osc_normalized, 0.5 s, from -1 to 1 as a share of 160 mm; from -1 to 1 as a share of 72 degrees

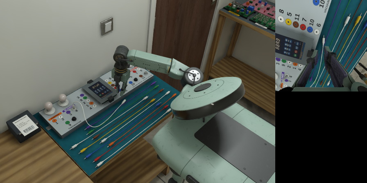R 686 -113 969, 0 1 -100, -95 -32 -1, 18. Base. Camera -166 676 2112, 48 -52 -70, -70 -71 5

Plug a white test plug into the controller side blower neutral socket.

[-0.036, -0.078, -0.272, -0.006, 0.000, -0.075, 0.70, 0.000, 0.000, 0.000]
